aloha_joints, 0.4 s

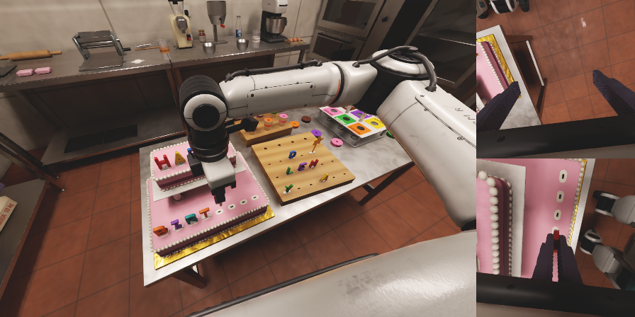R joints 95 20 -91 110 95 -89 -7, 363 -27 175, 0 0 -100, -99 -14 0, 8. L joints 119 73 -93 101 103 -112 30, 393 412 320, 0 1 -100, 0 100 1, 128. Torso joints 386. Base. Head -15 48. Camera 146 -20 553, 65 -17 -74, -26 -97 0
[2.076, 1.281, -1.628, 1.769, 1.802, -1.963, 0.529, 1.00, 1.659, 0.344, -1.582, 1.928, 1.658, -1.561, -0.126, 0.06, 0.386, 0.000, 0.000, 0.000, -0.261, 0.837]

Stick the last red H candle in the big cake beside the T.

[2.075, 1.282, -1.627, 1.768, 1.802, -1.963, 0.528, 1.00, 1.652, 0.310, -1.582, 1.908, 1.650, -1.554, -0.112, 0.06, 0.386, 0.000, 0.000, 0.000, -0.263, 0.837]
